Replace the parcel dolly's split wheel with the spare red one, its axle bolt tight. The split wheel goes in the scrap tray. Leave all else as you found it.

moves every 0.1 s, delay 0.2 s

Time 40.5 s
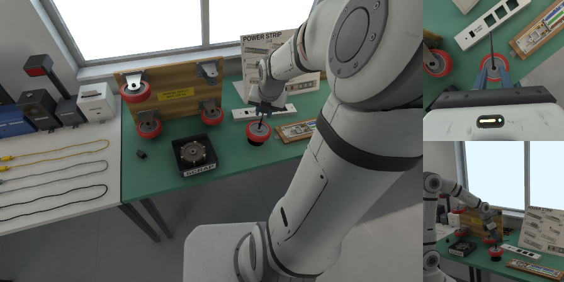C552 R550618379512595530594500465027e540510285

R500511500501499500500
R500522500
R501523501501499500500
R501519502
R501516502
R500514501
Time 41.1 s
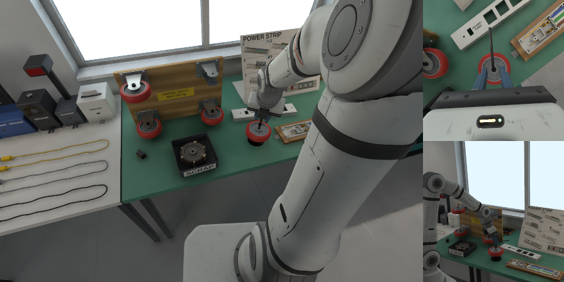C552 R550625379511594531594500467027e540511289

R500507501
hold
hold
R500500500500500500472
hold
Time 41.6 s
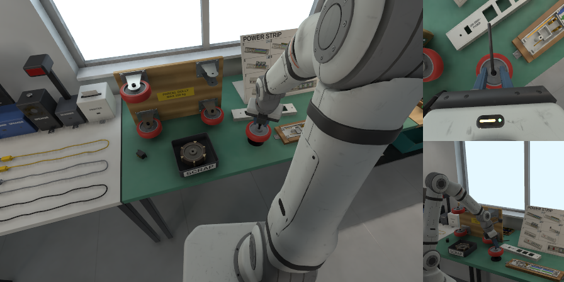C552 R551631380511594532594500467027e540512294

hold
hold
hold
hold
hold
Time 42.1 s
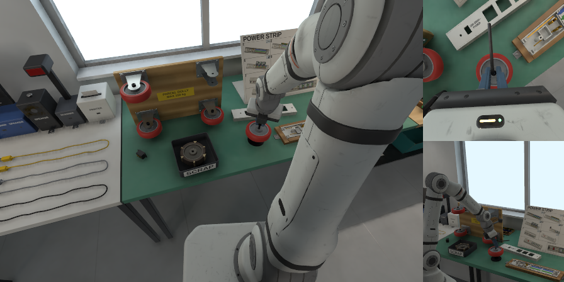C552 R551631380511594532594500467012e540512294

hold
R501487500
R501475501
R499468502
R495469501
R480476494501497500500
R462484487501495500500
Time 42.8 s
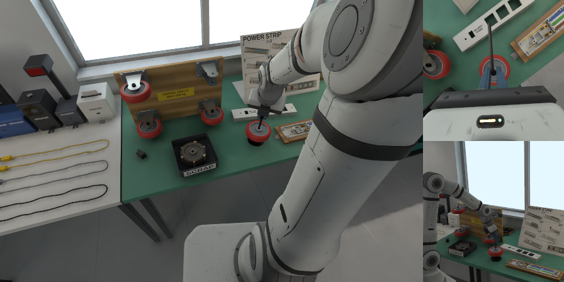C552 R550620381511594532594500467012e540511288

R449490482501493500500
R443494481502491500500
R441499480502489500500
R440506479502489500500
R441514479502489500500
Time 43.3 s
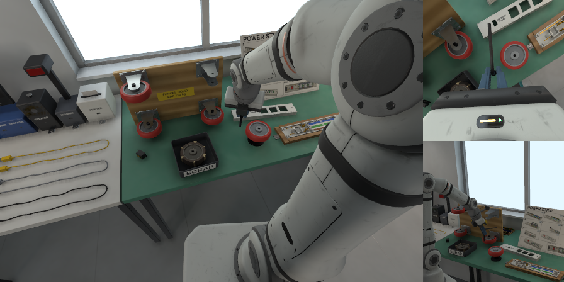C552 R527613373508593536598500478012e537509276

R442520479502489501500
R445523481501490501500
R449524483501491501500
R460520485501493500500
R472514489501495500500
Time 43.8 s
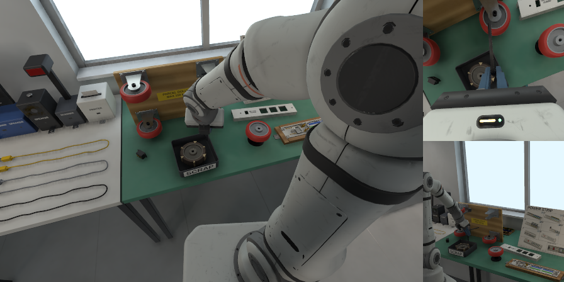C552 R496622362501592540600500497012e533509276

R485507494
hold
R500501500
hold
hold
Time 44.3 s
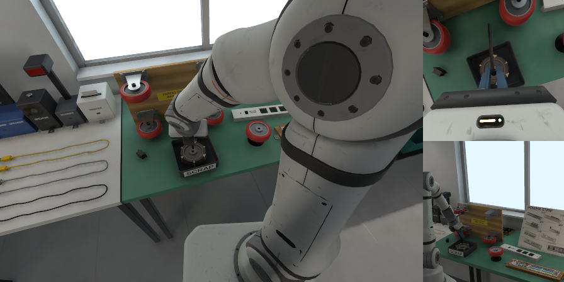C552 R486627358499591541600500503012e528510281

R500499500
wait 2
R499505501501500501500
R499510501
R499511500
R500509499
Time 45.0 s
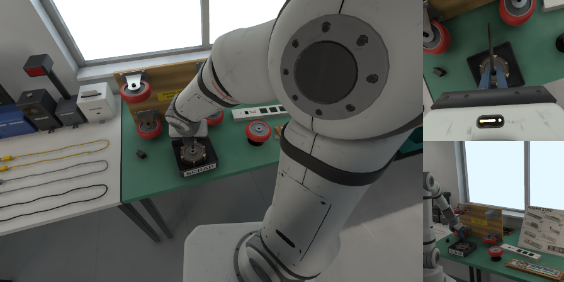C552 R486628359498591541600500503012e527510281

R500511499
R500514500
R500516500
R500516500
R500510500
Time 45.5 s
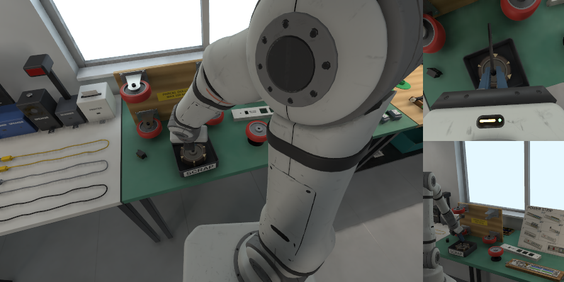C552 R485634358498591542600501503012e524511286

hold
hold
hold
hold
R500499500501500500516
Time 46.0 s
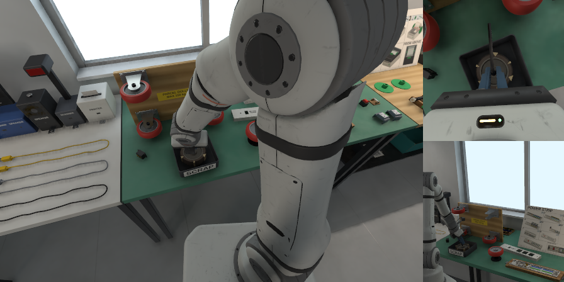C552 R485639358498591542600501503012e521512289

hold
R500500500500500500500
hold
hold
hold
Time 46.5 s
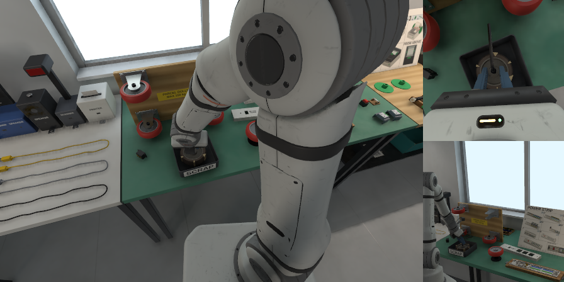C552 R485639358498591542600501503028e522512289

R500497499
R500487498
R501475497
R508468497500501500500
R518469501500504500540
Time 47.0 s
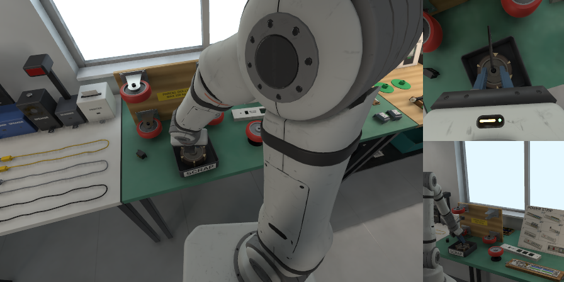C552 R485635358498591542600501503028e523512287

R537478509500509500540
R554487516500514500540
R563493519500518499540
R565496519500520499540
R565500519500521499540
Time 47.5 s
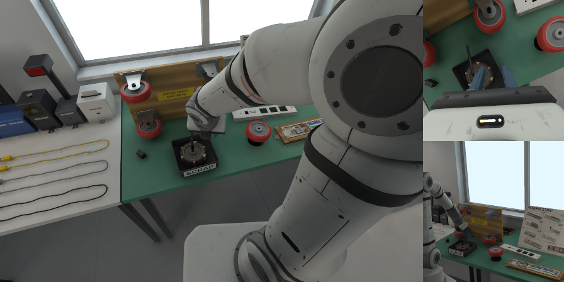C552 R504623362504591542599501487044e533509276

R565503519501521499540
R563506518501520499540
R559508516500517499535
R542512512500513499500
R523515507500508499500
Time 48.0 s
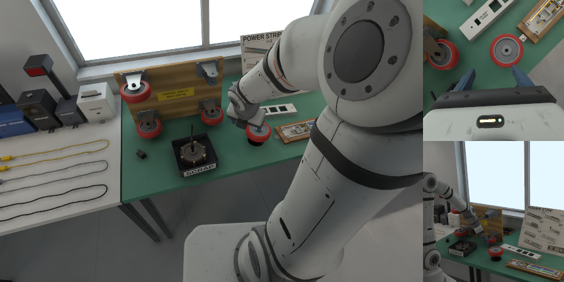C552 R538624372519591537588501452089e536509280

R509511503500504499500
hold
hold
R500500500
hold
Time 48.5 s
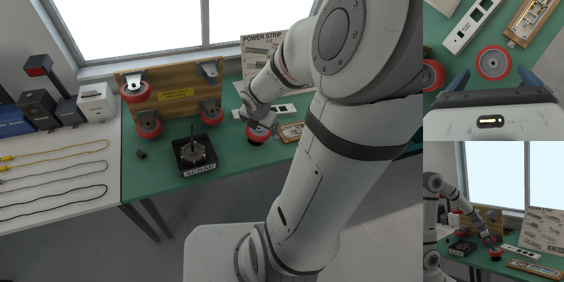C552 R547629374524591535582500443110e537511288

hold
hold
R502507502
R504514505
R505518507
R505519507
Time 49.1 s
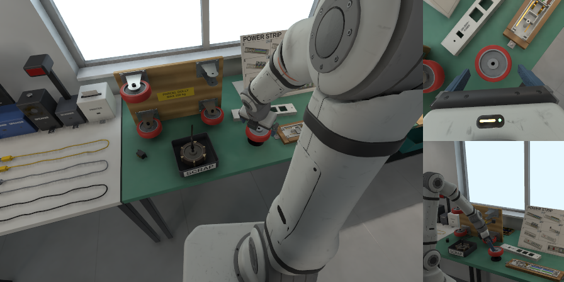C552 R548631375524591535582500443110e537511289

R505519507
R504517507
R502510504
hold
hold
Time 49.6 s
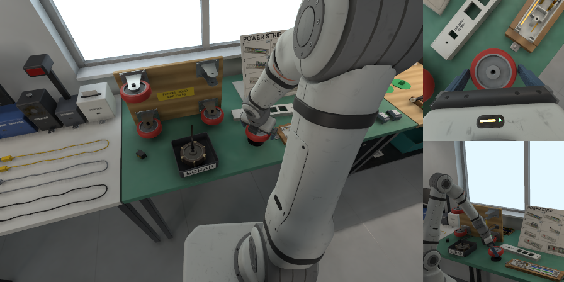C552 R550641379524591535582500443110e538514300

R500499500501500500460
R500499500500500500460
R500500499500500500460
R500500500500500500460
R500500500500500500490
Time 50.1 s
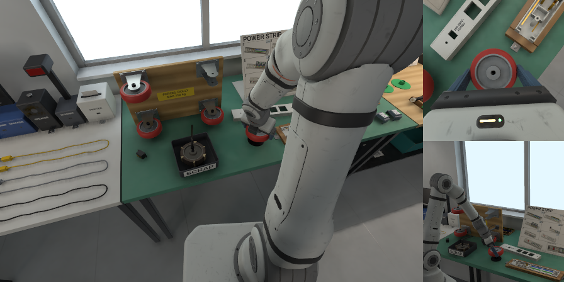C552 R550641379524591535583500443099e538515301

R500500500500500500490
R500500500500500500490
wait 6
R501488500
R501476500
R498465500
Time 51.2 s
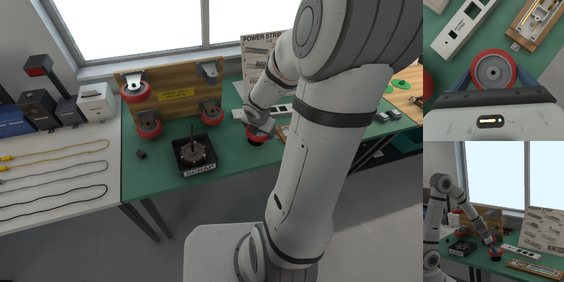C552 R550641379524591535583500443099e538514301

R494460500500499500500
R483459498500492500500
R470461496500484500500
R459464495500477500500
R453466494500472500500
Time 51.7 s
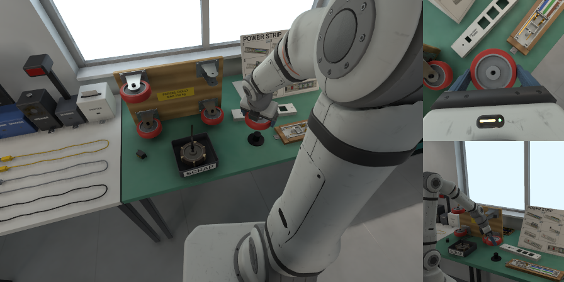C552 R545621378521591537587500450099e538510286

R451467494500469500500
R451468497500469501500
R453471507500470501500
R458475516500473500500
R472484522500480500500
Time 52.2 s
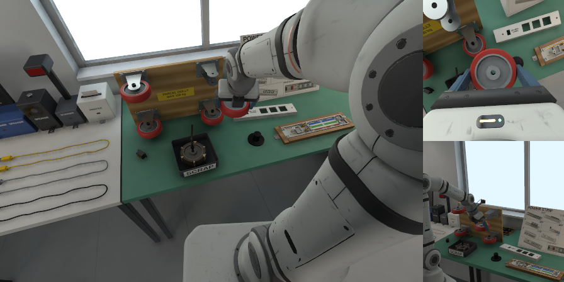C552 R520603376500591542600500501099e538508270

R486493523500488501500
R496498516
hold
hold
R500500499
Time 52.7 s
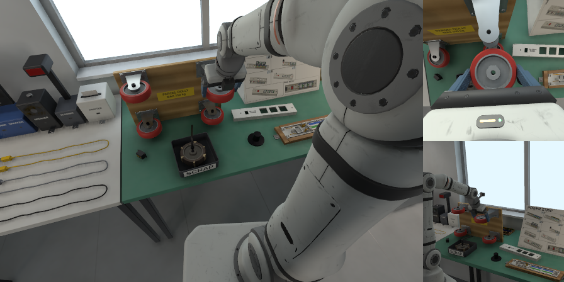C552 R510597385488591541596500527099e536509277

hold
hold
hold
R498499507500499499500
R496499514
R494499520
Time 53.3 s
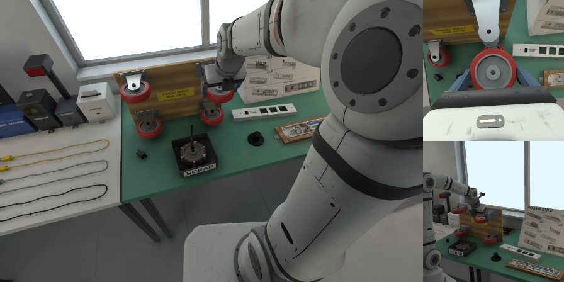C552 R510597385489591541596500527099e536509277

R494499521
R495499518
R496500515
R496499514
R496499515
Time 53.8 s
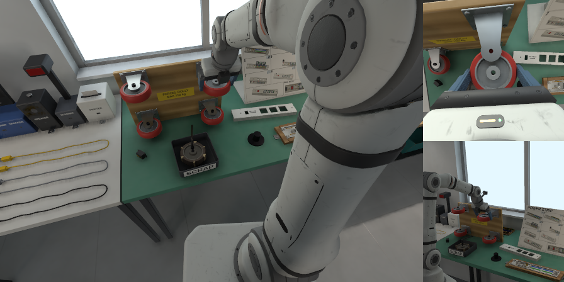C552 R507597394489591540596499527099e534511286

R495499516
R495499516
R497499510
hold
hold
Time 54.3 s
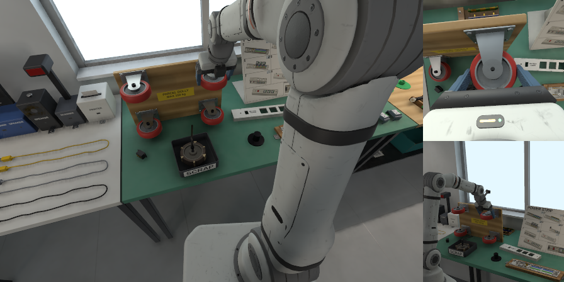C552 R504597403489591540596499527099e532513294

hold
hold
R500500500500500500511
hold
hold
